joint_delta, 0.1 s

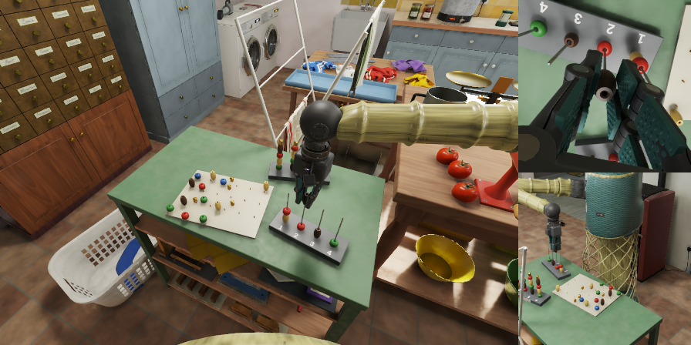R joints 104 48 78 125 97 83 -71, 588 -129 176, 0 0 -100, 54 84 0, 17. Torso joints 626. Base. Head 0 43. Camera 133 -1 680, 74 0 -68, 0 -100 0

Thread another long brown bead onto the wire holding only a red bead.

R478500490501473485503497 B500500500
